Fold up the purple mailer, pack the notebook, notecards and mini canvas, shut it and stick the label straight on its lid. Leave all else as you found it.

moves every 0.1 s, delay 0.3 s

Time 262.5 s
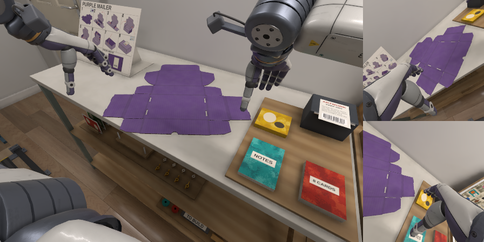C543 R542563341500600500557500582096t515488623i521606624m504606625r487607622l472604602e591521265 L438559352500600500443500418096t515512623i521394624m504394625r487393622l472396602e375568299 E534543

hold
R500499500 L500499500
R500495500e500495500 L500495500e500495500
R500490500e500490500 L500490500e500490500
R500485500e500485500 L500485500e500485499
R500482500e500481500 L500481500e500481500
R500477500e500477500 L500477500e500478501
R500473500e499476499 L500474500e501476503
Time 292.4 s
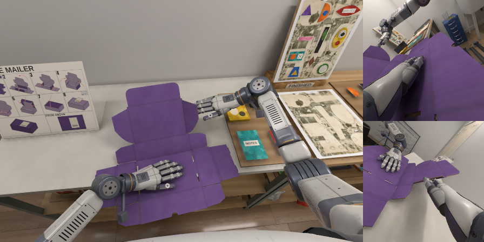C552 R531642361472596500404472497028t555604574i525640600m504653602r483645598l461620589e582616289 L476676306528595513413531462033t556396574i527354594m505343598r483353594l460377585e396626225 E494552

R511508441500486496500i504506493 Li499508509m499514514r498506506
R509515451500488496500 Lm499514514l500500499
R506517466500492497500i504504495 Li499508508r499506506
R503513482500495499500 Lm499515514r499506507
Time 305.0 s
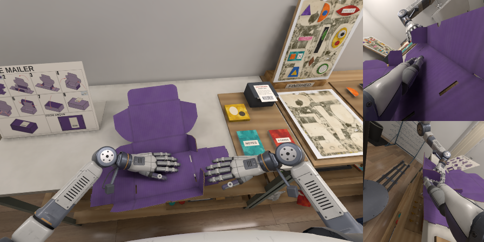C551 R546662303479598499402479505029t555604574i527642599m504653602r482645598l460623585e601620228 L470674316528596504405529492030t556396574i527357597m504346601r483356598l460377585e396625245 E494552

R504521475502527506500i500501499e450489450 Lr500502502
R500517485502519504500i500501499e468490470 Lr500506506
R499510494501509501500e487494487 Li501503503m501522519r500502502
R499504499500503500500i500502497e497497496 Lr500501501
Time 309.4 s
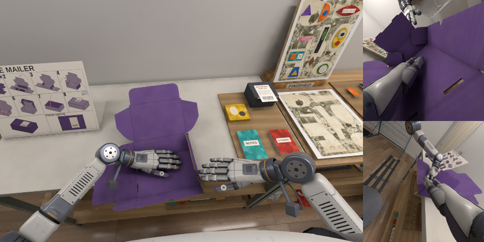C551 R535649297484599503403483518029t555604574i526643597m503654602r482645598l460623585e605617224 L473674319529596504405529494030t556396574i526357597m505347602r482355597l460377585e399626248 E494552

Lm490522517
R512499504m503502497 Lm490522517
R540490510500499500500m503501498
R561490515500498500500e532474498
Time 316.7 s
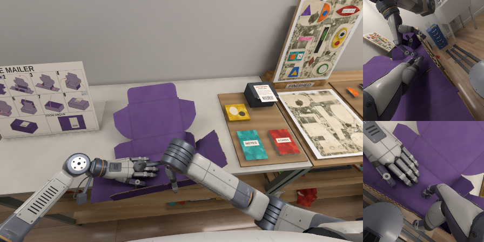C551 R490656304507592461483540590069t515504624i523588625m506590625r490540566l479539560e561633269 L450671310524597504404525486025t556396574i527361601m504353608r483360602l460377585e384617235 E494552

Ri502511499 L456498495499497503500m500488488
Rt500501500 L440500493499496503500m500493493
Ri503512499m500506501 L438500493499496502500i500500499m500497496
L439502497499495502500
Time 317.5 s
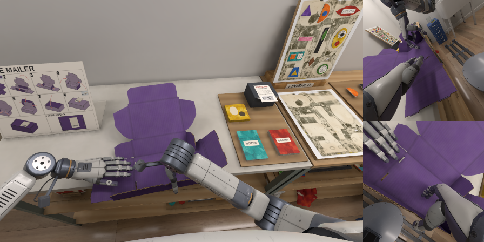C551 R490656304507592461483539590072t515503625i523588626m506591625r490540566l479539560e561633269 L423665307518598504404519479029t556396574i527357597m504347602r483356598l460377585e372604227 E494552

L481508551500494500500
Ri503515498 L500506546500497500500
Ri503515497 L514504533
Rt500501500i504516497 L523503518500499501500
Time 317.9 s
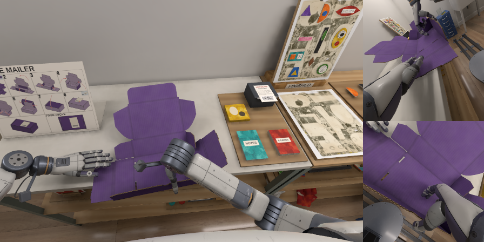C551 R490656304507592461483539590073t515502624i523589626m506592625r490540566l479539560e561633270 L404668318520598507409521465029t556396574i527357596m504347602r483356598l460377585e372605232 E494552

L527501510
Ri504516497 L524493498499504502500i500501501
Rt501501500i504516497m500505501 L517484486499509503500i500501501
Ri504517497 L511480478499510503500
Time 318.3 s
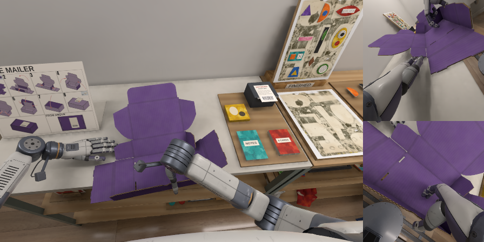C551 R490656304507592461483539590073t515502624i523589625m506592625r490540566l479539560e561633269 L408670331519598508410521462029t556396574i527357596m504347602r483356598l460377585e378610243 E494552

L511482473499507501500i500500501
Ri504518497 L513486473499501500500
L516490473500496499500
Rm500505502 L522493476500491499500i502498498
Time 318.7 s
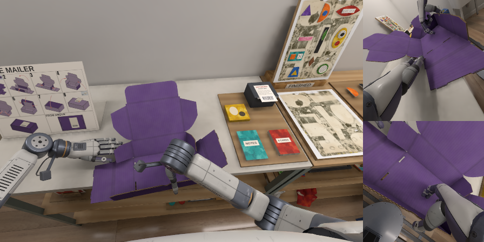C551 R490656303507592461483540590073t515502624i524589625m506592625r490540566l479539560e561633269 L415664326516599505406517471029t556396574i526358598m504347602r483356598l460377585e375608241 E494552

Ri504518497 L526496480500486500500i501498498m502500500
Rt500501500m500505501 L531499487500481500500m502500500
L533501494500479500500
Ri503513497 L536504500500479499500i500501500m502499500
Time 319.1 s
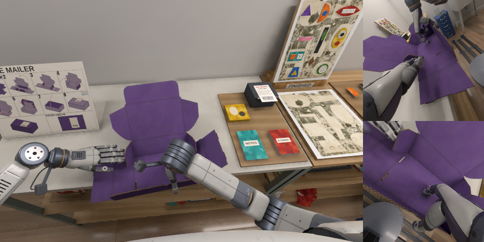C551 R490656304507592461483539590074t515502624i524592625m506592625r490540566l479539560e561633269 L422659315516599506407517466029t556396574i526357598m503348603r483356598l460377585e371603230 E494552

Rt499500500 L535505505500481499500
Ri503512497m500504500 L529506507500485499500m501498498
Ri502512498 L520506508500490500500m501498498
Ri502511498m500504500 L511507508
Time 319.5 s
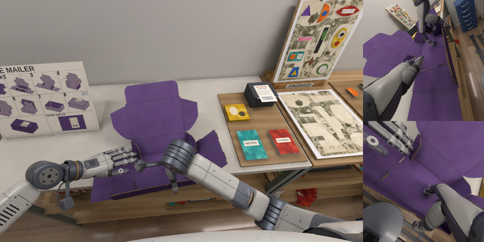C551 R490656304507592462483539591076t515503624i524594625m506592626r490540566l479539560e561633269 L436659311513599510421517441029t556396574i527356597m504348603r483356598l460377585e373605222 E494552

L505506507m500498498
Ri502510498 L501505505m500501501
L499502503m499502502
Ri502509499 L486496497499506500500
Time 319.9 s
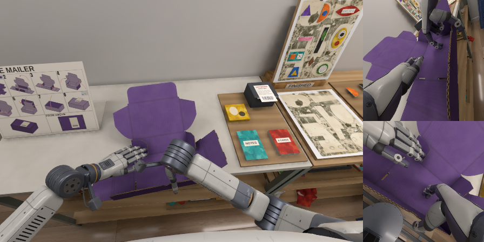C551 R490656304507592462483539591076t515502624i524594625m506592626r490540566l479539560e561633269 L445661312512598512431517430030t556396574i527357597m505346601r483356598l460377585e382614220 E494552

Rt500502500m501504499 L468491491499513500500m499500500
Ri502508499 L456487483500515500500m499499498e457448496
L455486476500512499500m499499499e464446485
Rt500502501i502508499 L462488471500507498500m500501500e471444481
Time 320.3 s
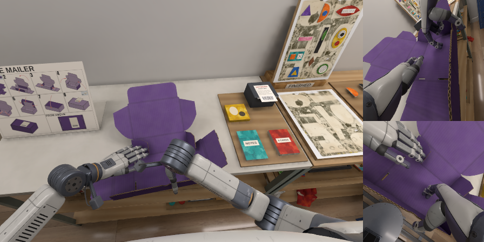C551 R490656304506592462483539591076t515502624i524594625m506592626r490540566l479539560e561633269 L444661313512599512429517432029t556396574i527357597m505347602r483356598l460377585e380613221 E494552

Rm500502500 L468491470501504498500m500501501e477444482
Rm500501501 L473493469e490461473
Rm500500501 L480498463500501499500e509488456
Rt500504500i500500501m500498500 L485502455500501499500e521500444
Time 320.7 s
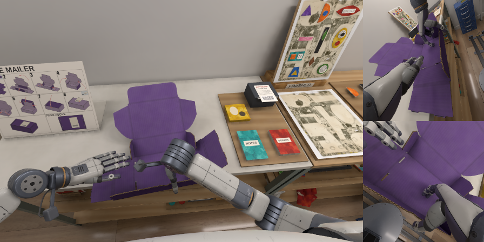C551 R490656304506592462483539591076t515502624i524593625m507594625r490540566l479539560e562633269 L427655303515598511419519445030t556396574i527357597m504346601r483356598l460377585e365590217 E494552

Rt500509500i500496500m500496500r500501498l500501498 L490505448e535509435
Rt501515500i499493500m500493500r500500497l501500497 L494508444e552518430
Rt501512500m500495500l501500497 L505511452498500501500e556523442
Ri500492501m500495500r500500497l501500497 L518513466498500502500e550523462
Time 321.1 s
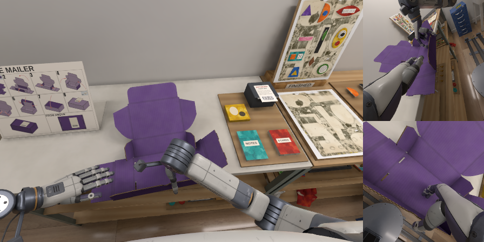C552 R490656304506592462483539591076t515501625i524592625m507593625r490540566l479539560e562632269 L419653290517598512418521447029t556396574i527357597m504347602r483356598l460377585e366581199 E494552

Rt500504500i500493501m500496500r500500497 L529514483498500502500e533520482
Rt500501500m500498500l500500498 L532514495498500502500e517515495
Rt500499500i500498500r499501498l500501498 L523510501
Rt500499500i500499500m500501500l500501499 L510504502499500501500
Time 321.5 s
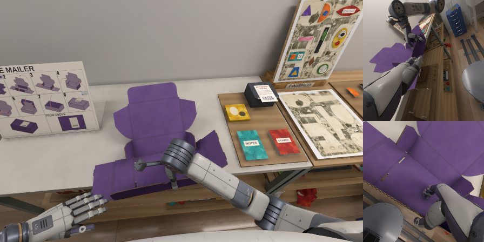C551 R490656304506592461483539590060t515512624i523588625m507586625r491540563l479539556e562633269 L419657268516598511417520447029t556396574i527357597m504347602r483356598l460377585e387589176 E494552

Rt500499500r499501501l500500501
Rm500501500r500500502 L501500500
Rm500501500r500500503l500499502
Rt499500500l500500502 L499500511
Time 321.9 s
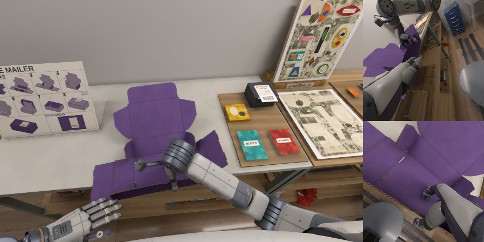C552 R490657304507592461483540590060t515509624i523584625m506584625r490541560l479540554e562632269 L428661266514599510417517447029t556396574i527357597m504347602r483356598l460377585e391593174 E494552

Rm500501500r500500502 L498500525
Rl501500502 L498501534500502500500
Rr500500501 L501503537500503500500
Rr500500501 L503503537500507500500r498500500
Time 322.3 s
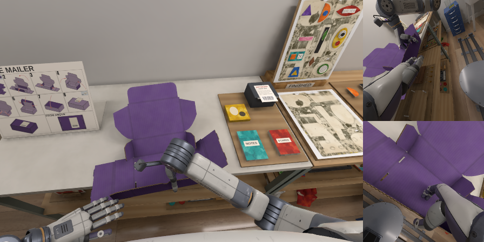C552 R490657304507592461483540590062t515508624i524585625m507585625r490541562l478539556e561632269 L428661267514599509417517447029t556396574i527357597m504347602r483356598l460377585e390594176 E494552

Ri500501500 L505501537499512500500
Rr500500501 L508499535499517501500r499499500
L512497533499521503500e488518559
L516496526499523504500m499498498
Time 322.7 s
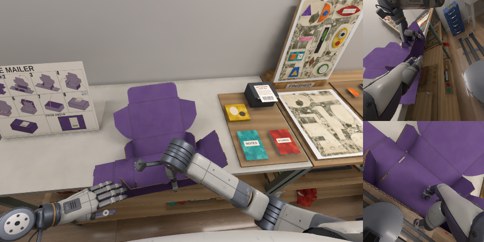C552 R490657304507592461483540590062t515508624i523584625m506585625r490541564l479539558e562632269 L429662282515599509414517452029t556396574i527357597m506347603r483356598l460377585e384603191 E494552

L520496519499522504500i500499500m500499499r500500499
Rt501500500 L516497511499515503500r500499498
R502507496497500499500i500501501 Li502498499
L494498496500492499500i502498498r500499498
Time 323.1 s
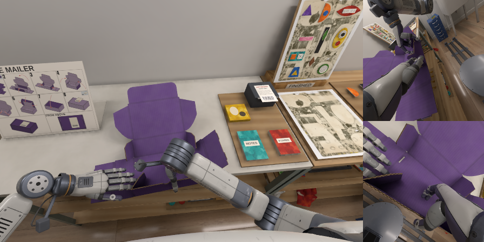C552 R490657304507592461483540590062t515508624i523584624m506585625r490541565l479539558e562632269 L432661293513599504404514474028t556396574i526359599m504347602r482355597l460377585e379610214 E494552

L480495489501479496500i502499499r500498497
L473482494501482492500i502501501r500498497
L473467509500495488500i502499498
L483466528495504485500i500499498
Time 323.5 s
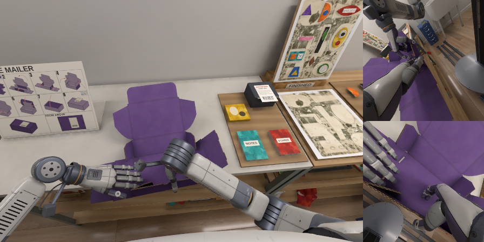C552 R490657303507592461483540590063t515506624i523584625m506585625r490541565l479539558e561632268 L436660296511599501402511486030t556396574i526357598m504346602r482357600l460377585e379611220 E494552

R502508498 L495476540488507483500i499499498r500497497e505518556
L507483545483507481500i499500500e521530568
L519488542481504479500r500497497e528529565
L531491538479499478500r500498497
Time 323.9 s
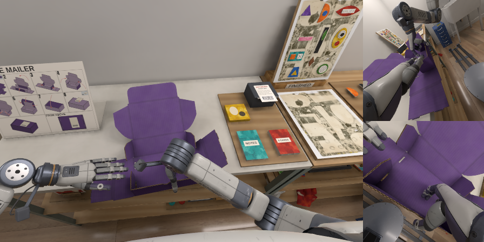C551 R490657304506592461483540590064t515506624i523585625m506586625r490541565l479539558e562633269 L427649300526597501407525473030t556396574i528356597m504346602r482357601l460377585e375606217 E494552

L541496529479491477500
L544499521480486479500
L539502513483486483500r500499498
L528501509488489487500r500499498
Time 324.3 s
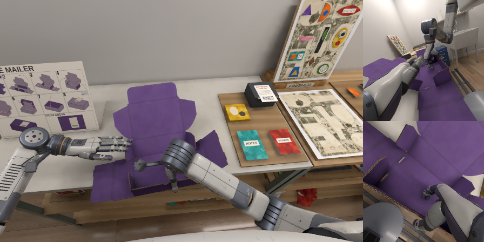C552 R490657304506592461483540590064t515506624i523584625m506585625r490541565l479539558e562632269 L435643315553581475416545469030t556396574i527356597m504346602r482355598l460377585e385617243 E494552

L515501505494493493500r500498497
Lr500498497
hold
hold
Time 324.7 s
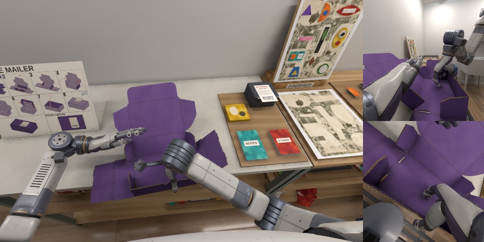C552 R490657304506592461483540590064t515506624i523585625m507585625r490541565l479539558e561632269 L452641322576557469437553443030t556396574i527356597m504346602r483357600l460377585e397625245 E494552

L503508500489495495500
L507516498480491490500
L506518492487495494500
L502516486502501502500
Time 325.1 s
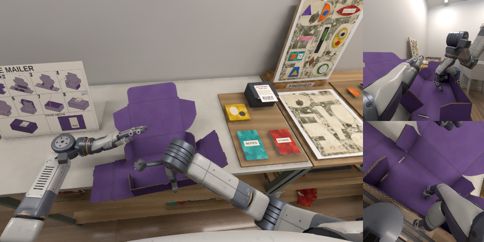C552 R490657304506592461483540590064t515506624i523584625m507585625r490541565l479539558e562632269 L453641322577556470439553441030t556396574i527356597m504346602r483358601l460377585e398626244 E494552

L499513483514506507500
L497511483519508509500l500499499
L496512485520508511500
L495513487520508512500l499500499
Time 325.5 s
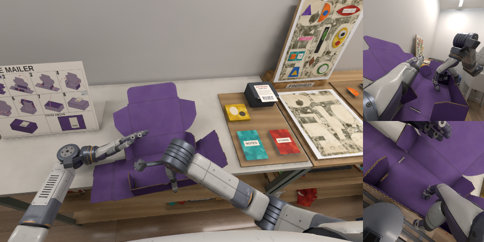C552 R490657304506592461483540590064t515506624i523584625m507585625r490541565l479539558e561632269 L455647319583546467446547430030t556396574i527356597m504346602r483358601l460377585e400628239 E494552

L495513489520507512500
L496514490520506512500
L496516490520506513500l499500500
L496516491519505513500l500500499
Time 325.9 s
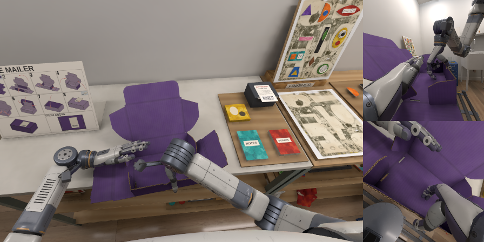C552 R490657304506592461483540590064t515506624i523584625m507585625r490541565l479539558e561633269 L453653313571566475432555452030t556396574i527356597m504346602r483358601l460376584e398627236 E494552

L497516493517504510500
L500514495514503507500l500500499
L508510500508502504500l500500498
L515506503t499500500
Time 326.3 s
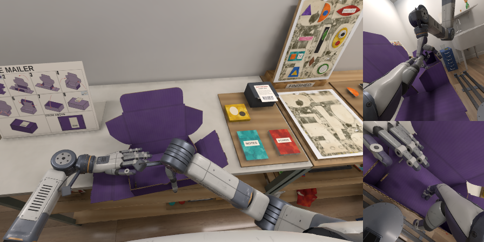C552 R490657304506592461483540590064t515506624i523584625m507585625r490541565l479539558e561633269 L451659309556583492419552474030t556396574i527356597m504346602r483358601l460377586e396625231 E494552

L513505503500500500500t499500501l500498496
Lt499500502l499498495
Rt500496501i500506501m500506501 Lt500501502l499497494
Rt500496500 Lt502502503l499497494
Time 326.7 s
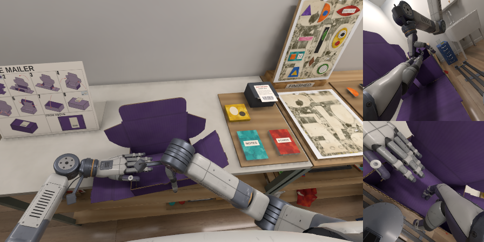C552 R490657304506592461483540590064t515506624i523585625m507586625r490541565l479539558e562633269 L453662309550586502415550485029t554395573i527356597m504346602r483358601l460379587e397626228 E494552

Ll499497494
Rt500498500i501507500r500500501l500500501 Lt496500503l500499498
Ri501507500m500506500 Lt498501503l500501501
Ri501509500m500507500 Lt499502503l501501502
